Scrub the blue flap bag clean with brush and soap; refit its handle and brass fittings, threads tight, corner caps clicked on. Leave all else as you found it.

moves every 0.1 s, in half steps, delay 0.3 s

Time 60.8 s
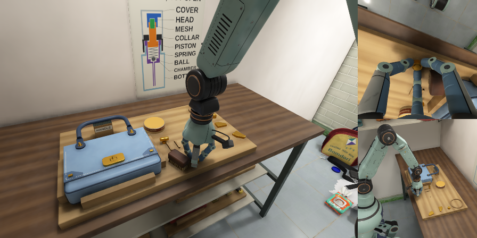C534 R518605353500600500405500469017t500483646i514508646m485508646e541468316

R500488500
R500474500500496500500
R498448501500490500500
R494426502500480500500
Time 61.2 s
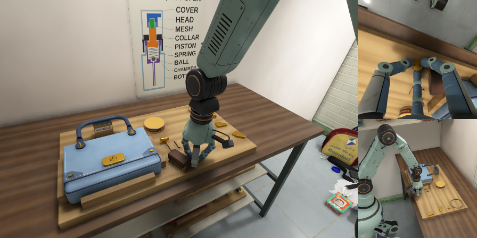C534 R518605353500600500405500469017t500483646i514508646m486508646e541468316

R475422508500462500500
R452430514499442498500
R424446521499420498500
R407464525498408501500
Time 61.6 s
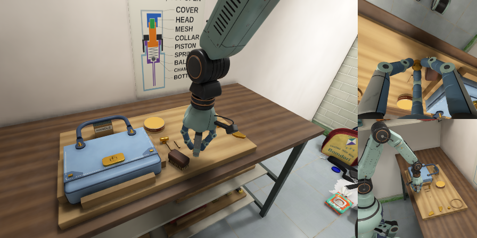C534 R517593353500600501409500459017t500483646i514508647m486508646e546463309

R399472529498402501500t500504498m504498498
R395472530498398501500
R396478528501398502500
R396484528501398502500
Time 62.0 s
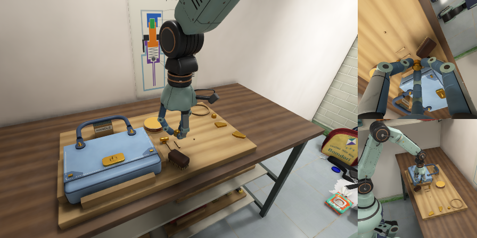C534 R500582358500600500450500413017t500483646i514508647m486508646e543462307

R407502525498408501500
R415518523498418501500
R442524517500442503500
R468520508501468502500
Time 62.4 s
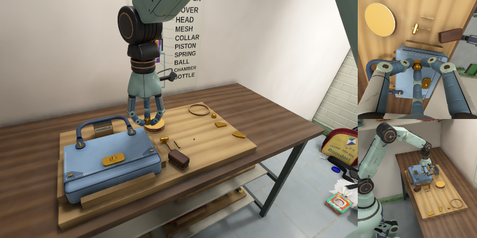C534 R477577364501600500522500403017t500483646i514508647m485509646e533469312

R488510505501486502500
hold
hold
R502500499i496496498
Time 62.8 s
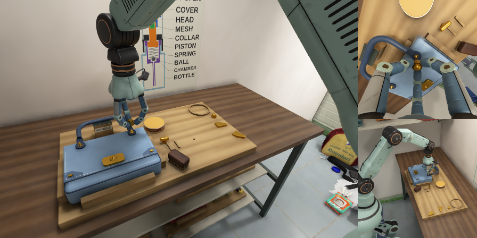C534 R466582367501600500557499418017t500483646i514508647m485509646e524477317

R502502499
R500506500501502502500
R500512503
R501520502500504500500
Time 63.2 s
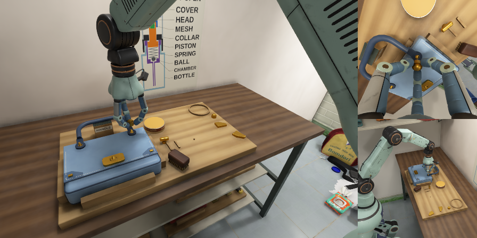C534 R466582367500600500557500418017t500483646i514508647m485509646e523477317

R501524502i495497497m503497499
R501522502500504500500
R500518500
R500514500
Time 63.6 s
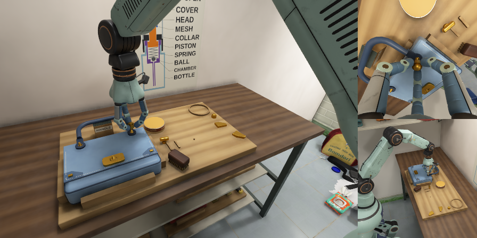C534 R466585367500600500555500417017t500483646i515508647m486509646e523478318

R500508500
hold
R500502500
hold
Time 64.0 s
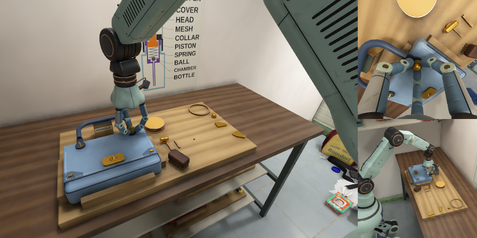C534 R466589367500600500554500416017t500483646i514508646m485508646e522480319

hold
R500502500500548500500
R500502500500598500500
R500502500500618500500
R500502500499618498500
R500502500499620498500
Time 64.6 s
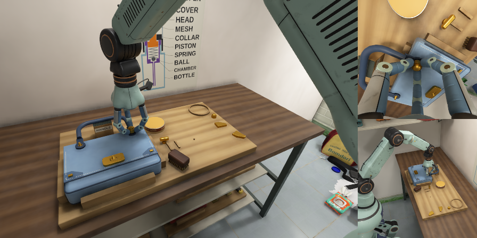C534 R466589367500600500533500405017t500483646i514508646m485508646e522480319

R500502500500620500500
R502502499502618499500
R500502500499620498500
R500502500500618500500i496497498m505496498
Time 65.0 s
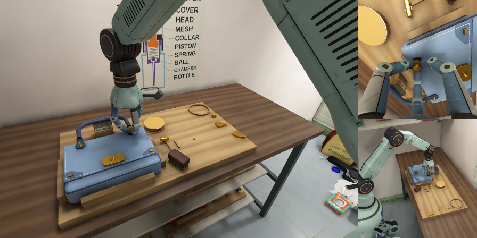C534 R466589367500600500448500414017t500483646i514508646m485509646e522480319

R500502500500618500500
R500502500500620500500
R500502500499618498500
R500502500499616498500
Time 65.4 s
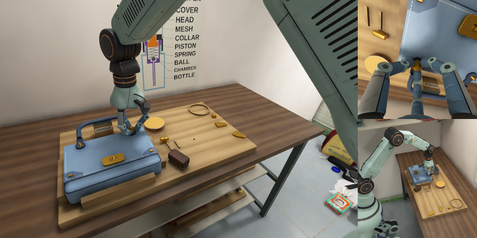C534 R466589367500600500401500486017t500483646i514508646m485509646e522480319

R500502500500616500500
R502502499500620500500
R499502498500618500500
R500502500500616500500
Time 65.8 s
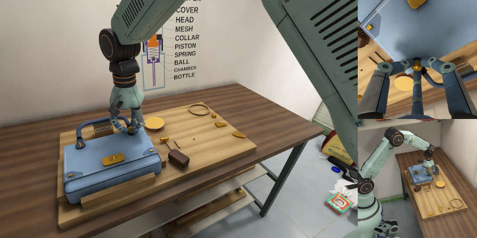C534 R466589367500600500426500568017t500483646i514508646m486509646e521480319

R500502500500618500500
R500502500500618500500
R500502500500620500500
R500502500500618500500
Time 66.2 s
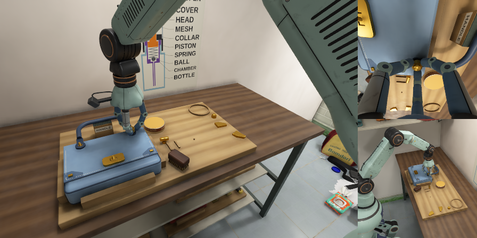C534 R466589367500600500505500600017t500483646i514508646m486509646e521480319

R500502500500616500500
R500502500500616500500
R500502500500618500500
R500502500499618498500
